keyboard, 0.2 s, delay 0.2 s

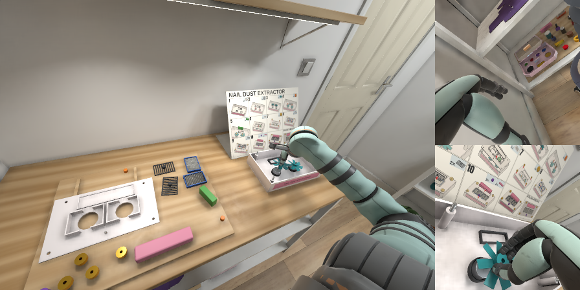R 314 446 472, 0 100 0, 41 0 91, 13, tips 13 25 104, 17 51 105, 3 51 105. L -257 856 -302, 0 100 0, 59 0 -80, 81, tips 13 10 103, 18 -89 104, 3 -89 105. Base. Head -37 31. Camera 1325, 7 63 77, 99 -11 0

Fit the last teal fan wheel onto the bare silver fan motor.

R> a2 x13
